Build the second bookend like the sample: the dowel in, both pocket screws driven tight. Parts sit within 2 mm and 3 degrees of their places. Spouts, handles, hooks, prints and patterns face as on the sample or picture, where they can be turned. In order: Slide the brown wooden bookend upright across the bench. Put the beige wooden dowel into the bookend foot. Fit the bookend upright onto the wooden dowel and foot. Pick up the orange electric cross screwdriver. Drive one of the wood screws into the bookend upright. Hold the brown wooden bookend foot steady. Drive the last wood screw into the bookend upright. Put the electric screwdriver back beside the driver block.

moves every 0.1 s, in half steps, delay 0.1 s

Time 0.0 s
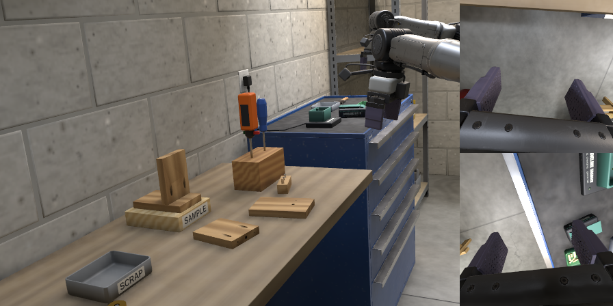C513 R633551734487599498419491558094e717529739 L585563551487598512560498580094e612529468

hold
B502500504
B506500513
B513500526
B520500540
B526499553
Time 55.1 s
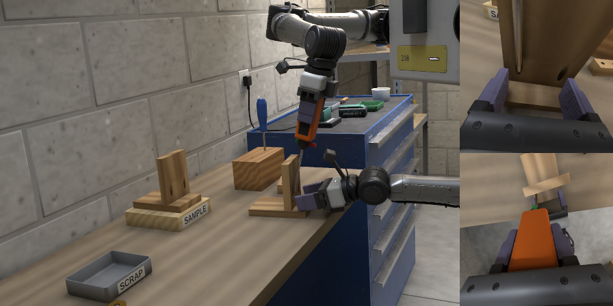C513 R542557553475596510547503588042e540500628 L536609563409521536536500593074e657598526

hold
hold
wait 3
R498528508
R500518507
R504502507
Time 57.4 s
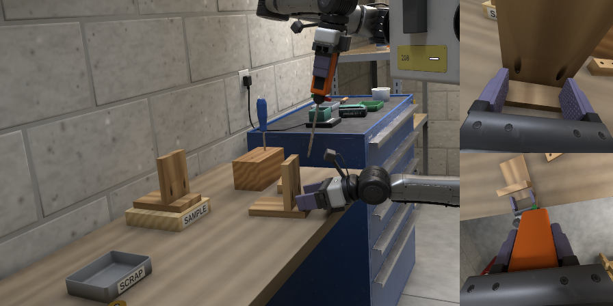C513 R556534577479597508548504587042e536484647 L536609564409521536537500593074e657597526

R449526583496500486500
R443526581496500486500
R441526582496500486500
R443526581496500486500
R445528577494500487500
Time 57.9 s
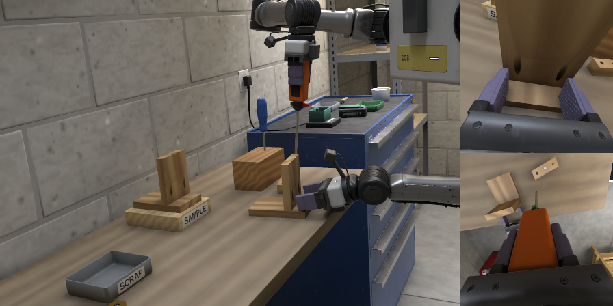C513 R540541600492600503549501587042e531494679 L536609564409521536536500593074e657597526

R449528572494500487500
R459530558496500491500
R471532543497500492500
R483532525499500496500
R493530514e503510515
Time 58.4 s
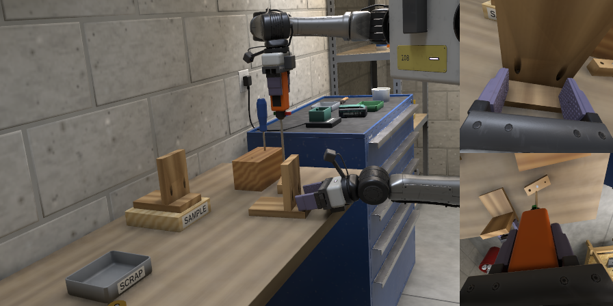C513 R530549613500600500549500587042e533502695 L536609564409521536536500593074e657597526

R501522504
R503514501
R503508501
hold
R503500501
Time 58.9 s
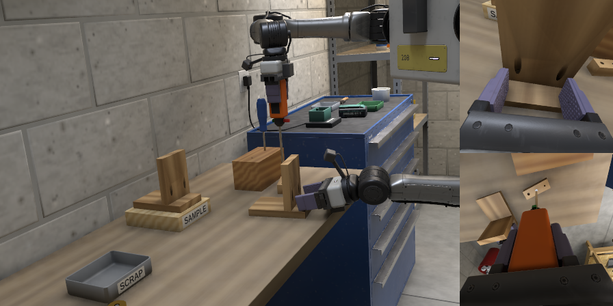C513 R530553614500600500549500587042e533503696 L536609564409521536536500593074e657597526

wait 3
R503502501
R503506501
R503508501
R504508502499500498500
R504508502
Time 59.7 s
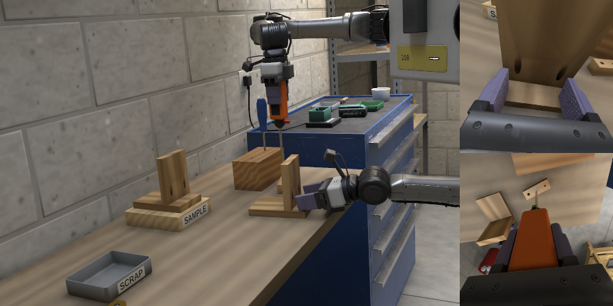C513 R530554614500600500549500587042e533504695 L536609564409521536536500593074e657597526

R504508502
R504508502
hold
R504510502
hold
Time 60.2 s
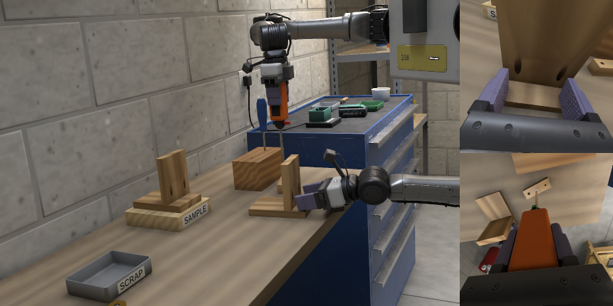C513 R530554614500600499549501587042e533504696 L536609564409521536536500593074e657597526

hold
R504506502
R504504502
R504494502
R503480501
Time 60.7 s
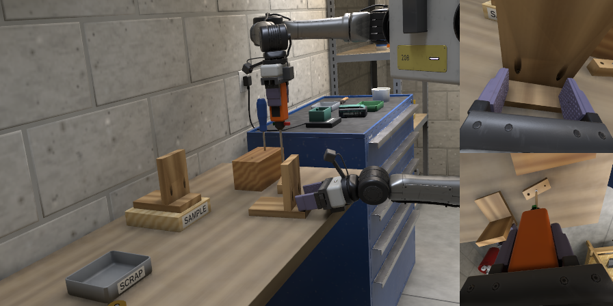C513 R530554614501600500549500587042e533504696 L536609564409521536536500593074e657597526

R500468500
R500462500
R501462502
R504464502
R503472501
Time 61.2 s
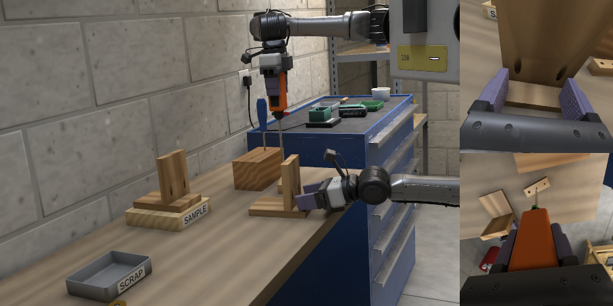C513 R530546614501600499549500587042e534500696 L536609564409521536536500593074e657597526

R503482501
R503492501
hold
hold
hold
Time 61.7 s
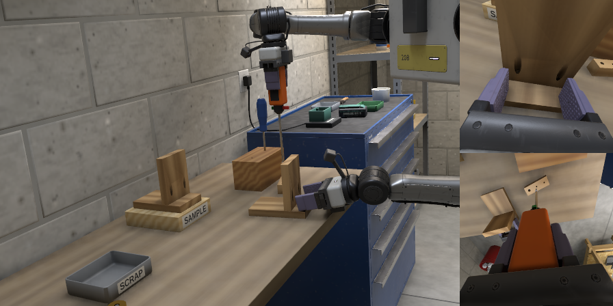C513 R530543614501600500549500587042e534499696 L536609564409521536536500593074e657597526

R507498493501500502500
R515496483502500503500
R526492464503500505500
R536488450503500508500
R545484434505500511500e491468424
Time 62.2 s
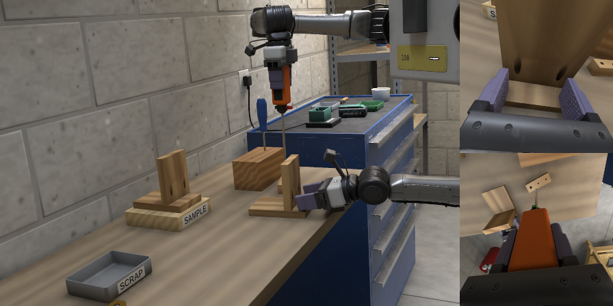C513 R533542608498600501549500587042e533498691 L536609564409521536536500593074e657597526

R552482426504500514500
R556482421506500513500
R556482421505500511500
R556482421506500513500
R554482422504500514500
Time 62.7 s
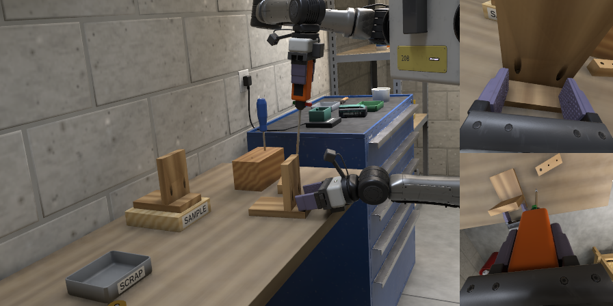C513 R546538589487599506549502587042e532490668 L536609564409521536536500593074e657598526

R549486425503500512500
R539492432504500509500
R523502440503500508500
R508510450502500506500
R493518464
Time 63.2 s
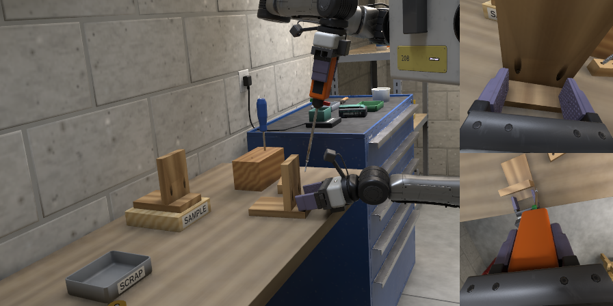C513 R555536571477597509549503587042e537486645 L536609564409521536536500593074e657598526

R488520474
R487518484
R492512491
R495506496
hold
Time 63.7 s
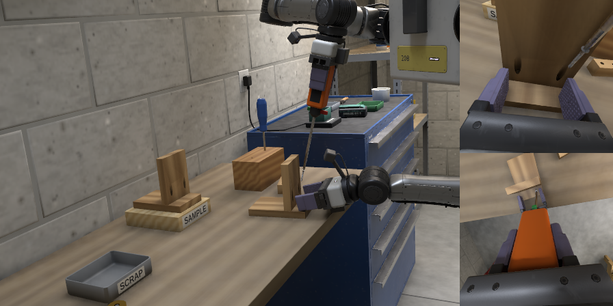C513 R552540566476597509549504587042e538488639 L536609564409521536536500593074e657598526

hold
hold
R503502501
R503506501503500501500
R500512500
R498518501
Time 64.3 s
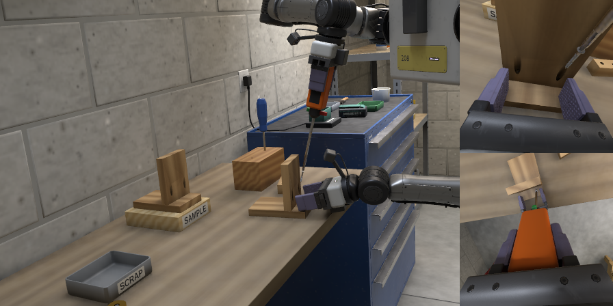C513 R552541566476597509549504587042e538489639 L536609564409521536536500593074e657598526

R497524502
R498528504
R495530503
R495530503
R496528505
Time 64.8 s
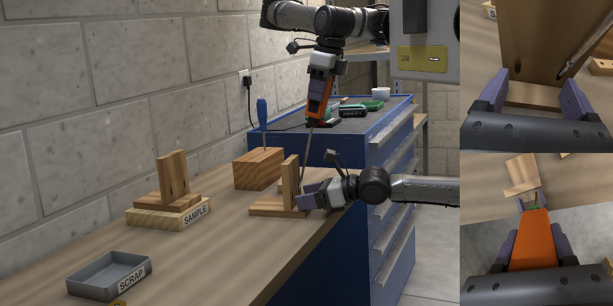C513 R550548566476597510549503587042e537493639 L536609564409521536536500593074e657598526

R496526505
R496524505
R495532508
R495538510
R495544510502500499500
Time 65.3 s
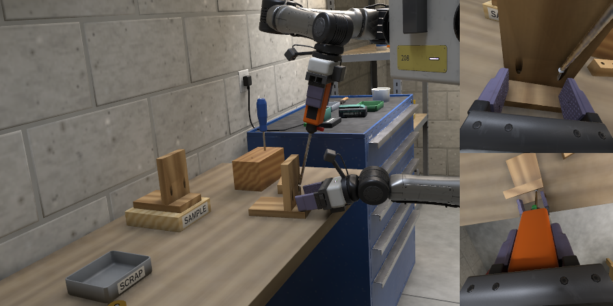C513 R549550565476597509548504587042e537494639 L536609563409521536536500593074e657597526

R494548513
R493550514
R493552514
R493554514
R503502505500500500500 L506504506500500500500
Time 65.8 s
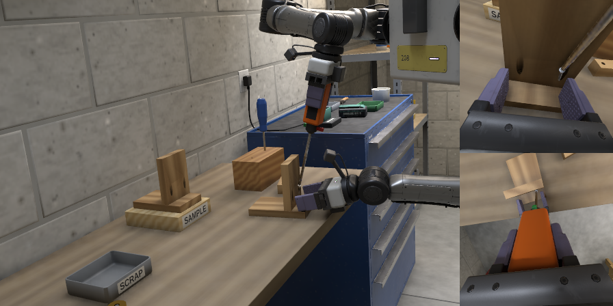C513 R549550565476597509548504588042e537494639 L536609563409521536536500593074e657597526

R505502504500500500500
hold
hold
hold
hold
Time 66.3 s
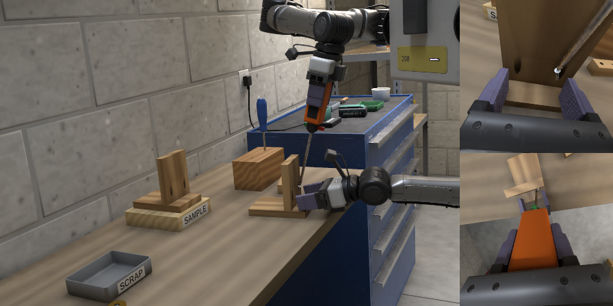C513 R550550565475597507548505588042e537494639 L536609564409520536536500593074e657598526

hold
hold
hold
hold
hold
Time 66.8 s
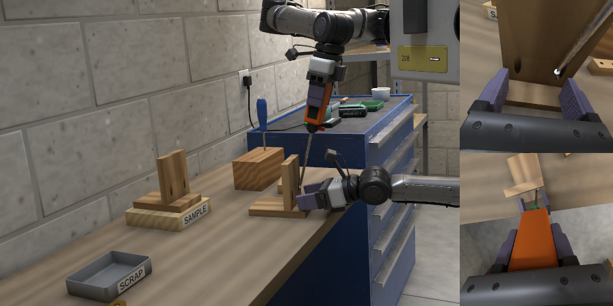C513 R550550565476597507548505588042e537494639 L536609564409520536536500593074e657598526

hold
hold
hold
hold
hold
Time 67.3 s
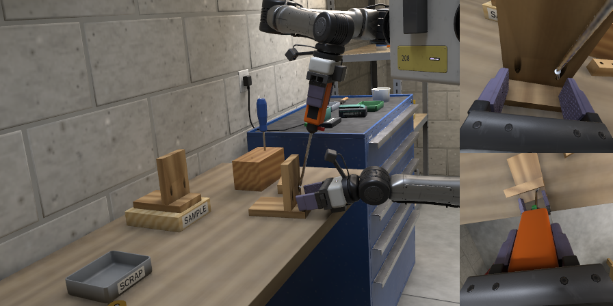C513 R550550565475597507548505588042e537494639 L536609564409520536536500593074e657598526

hold
hold
hold
R499502503506502498500 L501504502
hold
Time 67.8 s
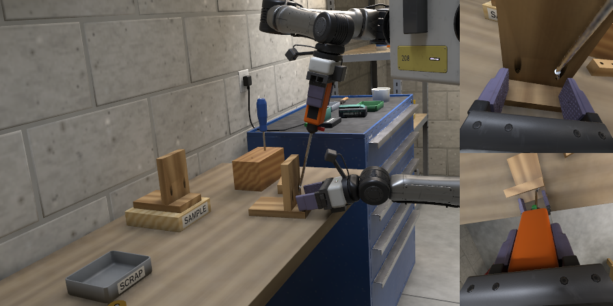C513 R550550565475597507548505588042e537494639 L536609564409520536536500593074e657598526

R499500506507502500500 L500504500
R500500507507502500500 L500504500499502498500
R500500507
R500502507
R500502507
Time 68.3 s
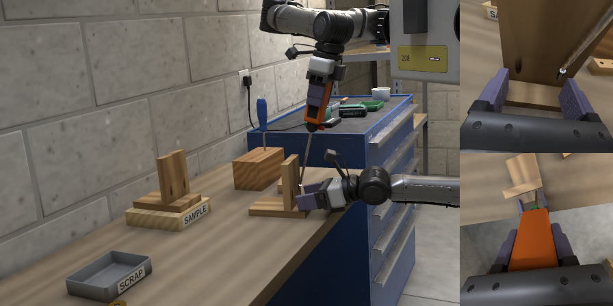C513 R550550566476597510549503587042e537494639 L536609563409521536537500593074e657597525

R501502504502500499500
hold
hold
hold
R500498500 L501506502
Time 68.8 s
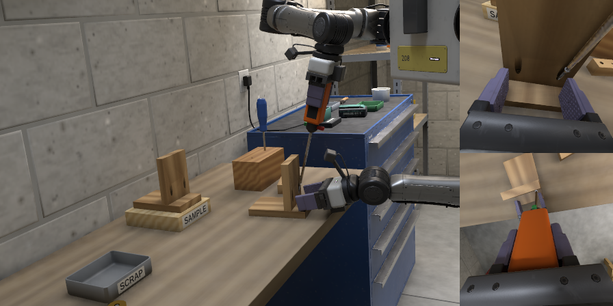C513 R550550567476597511549502587042e537494639 L536609563409520536537500593074e657597525

L503508501
R500498500501500502500 L503512501501502497500
L504514499499502496500
R499498498 L504518499498500494500
R498500501 L506522501498500494500
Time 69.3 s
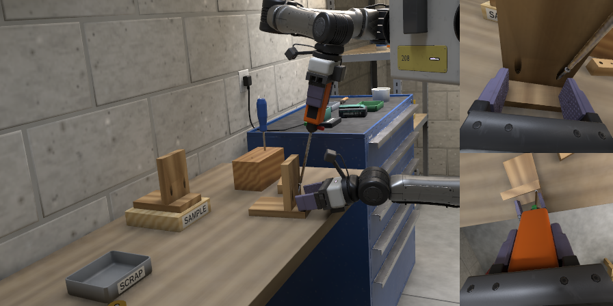C513 R550550566476597511549502587042e537494639 L536609563409520537538500593074e657597524

R498504501499500503500 L508526502
L510530501497502492500
R501504502 L511532502
hold
R501502502501500502500 L508534502496500491500
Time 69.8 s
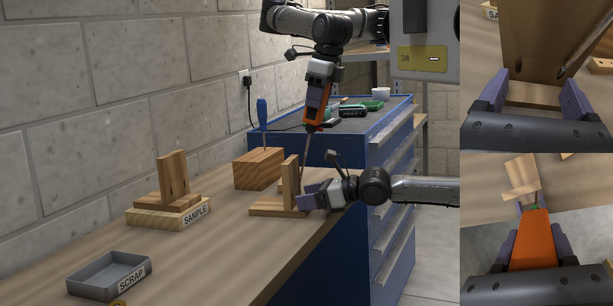C513 R549551566476596511549503587042e537494639 L536609563409520537538500592074e657596524

hold
hold
hold
R502500503
R502502503
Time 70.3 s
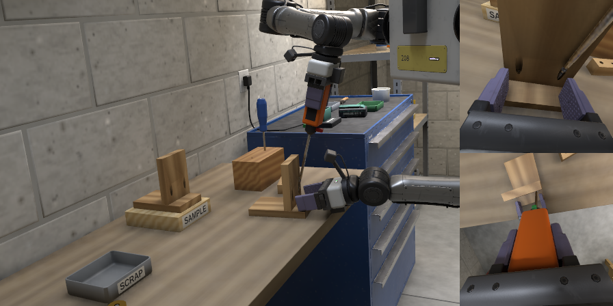C513 R549551566476596511549502587042e537495639 L536609563409520537538500593074e657597524

R502506503
R501508502
R499512503
R501514504
R499514506
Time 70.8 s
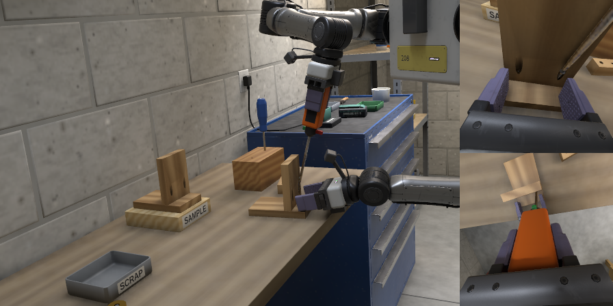C513 R549553567476596511549503587042e536496639 L536609563409520537538500593074e657597524

R501514504
R498514504501500502500
R499518506
R497520507
R498522508
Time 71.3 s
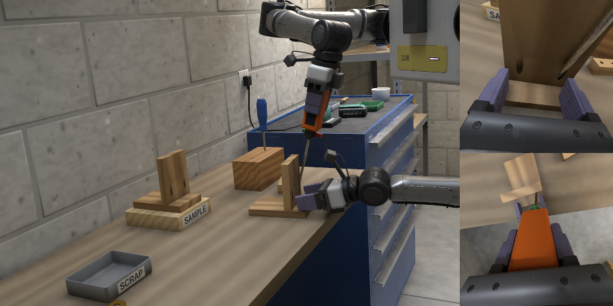C513 R549554567475596511548503588042e536496639 L536609563409520537538500593074e657596524

hold
R498524508
hold
R497524507
R495524508
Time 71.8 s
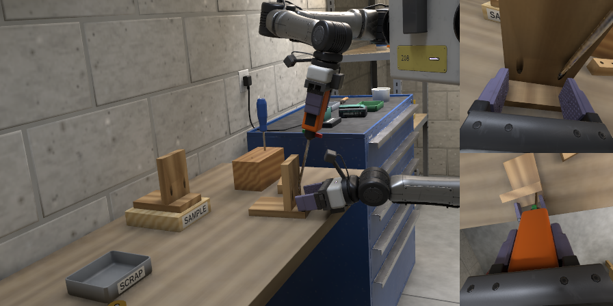C513 R549555567475596511548503588042e536497639 L536609563409520537538500593074e657597524

R495526508
hold
R497526509 L510534505
R497526509
R495528508
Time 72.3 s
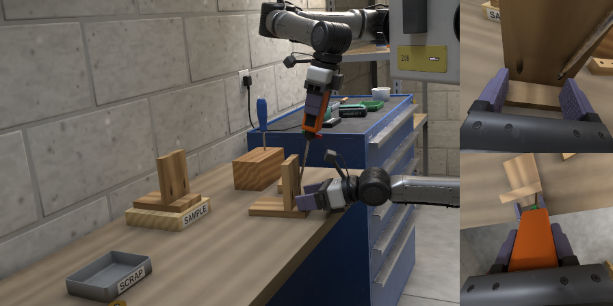C513 R548555567476596511548503588042e536497639 L536609563409520537538500593074e657597524

R495528508
R495528508
R497528509
R497530509
hold
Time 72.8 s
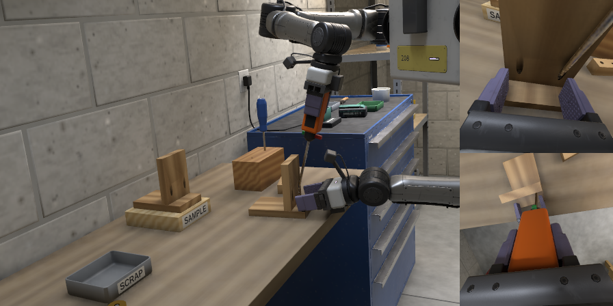C513 R548556567475596511548502588042e536497639 L536609563409520537538500593074e657597524

R494530509
R494530509
R494532509
hold
R495532510
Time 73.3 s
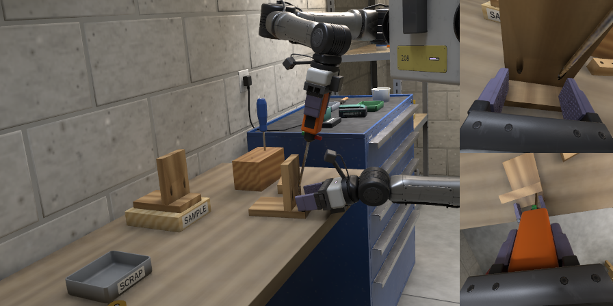C513 R548556567476596511548502588042e536498639 L536609563409520537538500593074e657597524

R495532510
R495534510
hold
R494534509
R494536509
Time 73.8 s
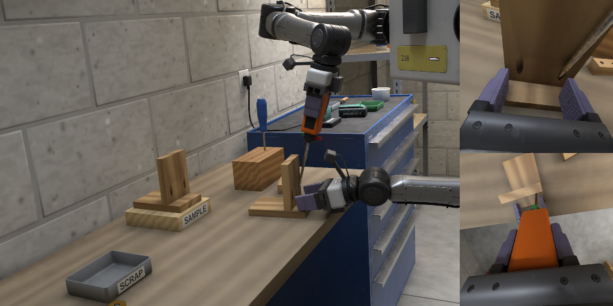C513 R548556567476596511548502588042e536498639 L536609563409520537538500593074e657597524

hold
R495536510
hold
hold
hold
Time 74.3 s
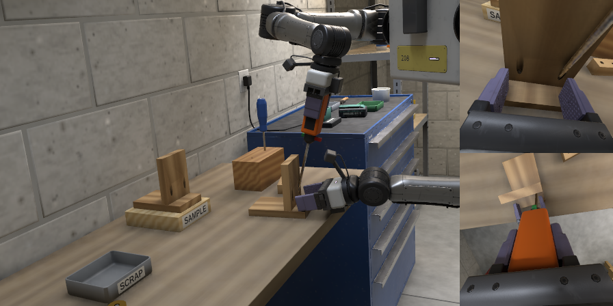C513 R548557567476596511548502588042e536498639 L536609563409520537538500593074e657597524

hold
hold
hold
hold
hold
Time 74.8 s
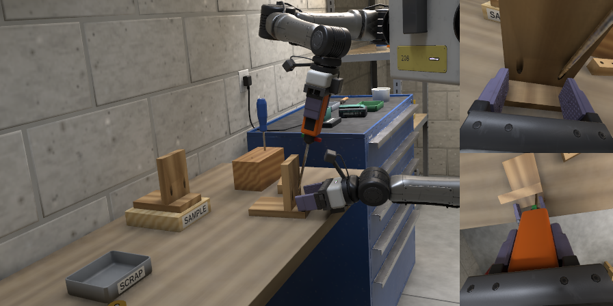C513 R548557567475596511547502588042e536498639 L536609563409520537538500593074e657597524

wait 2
R497524509
R498516508
R502500506
R507480503
R513456498503504501500
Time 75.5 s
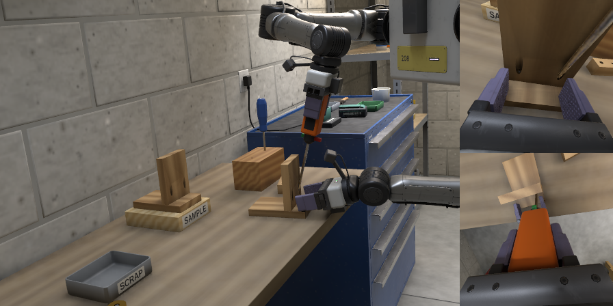C513 R548557567476596510548503588042e536498640 L536609563409520537538500593074e657597524

R518440498
R524440508 L508530502
R530446524 L509526503
R526458543501500497500 L509518503
R513466556 L510506501
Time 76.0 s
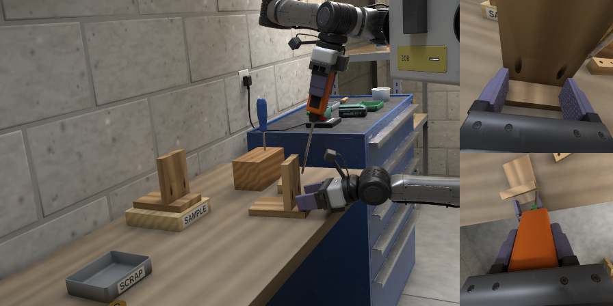C513 R554542571476596511549502587042e537489642 L537609563410521537538500592074e657597524

R489476571500500493500 L517492496496500491500
R467482577497500492500 L523476492495500489520
R443486581496500491500 L537462483496500486500
R430488579496500491500 L551458479493500483500
R424490581498500489500 L565458472491500479500e545486473
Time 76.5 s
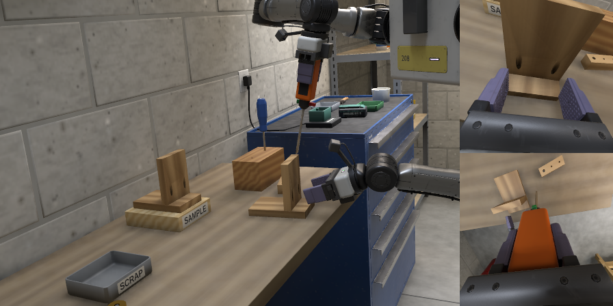C513 R544537590483598509549501587042e532489665 L545602560413532536538499592081e664597524

R424492581496500491500 L570460471490500478500e544480464
R424490581496500491500 L565464472491500479500
R424490581496500491500 L557468477493500483500
R424490581495500489500 L541478483494500487500
R423490579495500489500 L526484488497500492500
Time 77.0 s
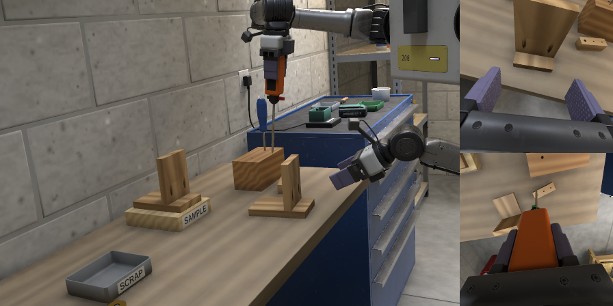C513 R525535611492600505549499587042e533493690 L560593554419549533538500593094e673592517

R428490576496500491500e517506566 L511494495498500497500
R433494570497500492500e515504552
R448504556498500494500 L500502500
R461514540499500496500
R478520521499500498500
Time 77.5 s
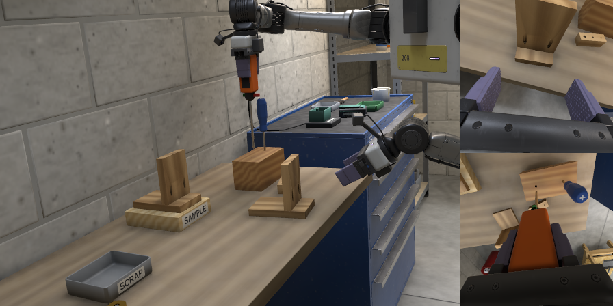C513 R510534626499600503549498587042e536495702 L562592554420550533538500593094e674591515

R492522510
R499518503
R500512500
R499506498499500498500
hold
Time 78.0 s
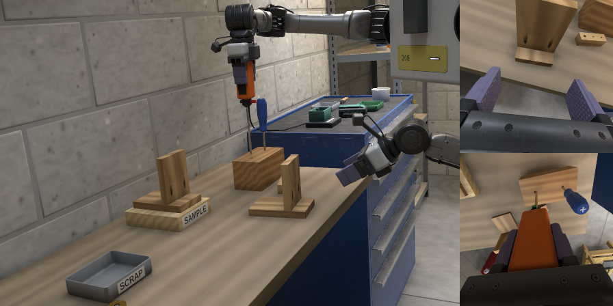C513 R508539628499600502549498587042e537498704 L562592553420550533538500593094e674591515

hold
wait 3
R497498499 L502502499
hold
hold
hold
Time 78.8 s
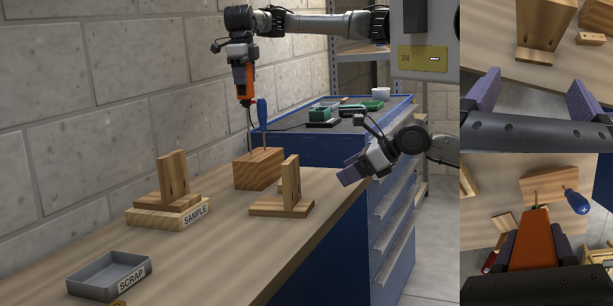C513 R508539628500600502549498587042e536498704 L562592553420550533538500593094e674591515

R500500500
R502502499
R502506499498500501500
R502510499497500499500
R502518499497500499500
R502524499
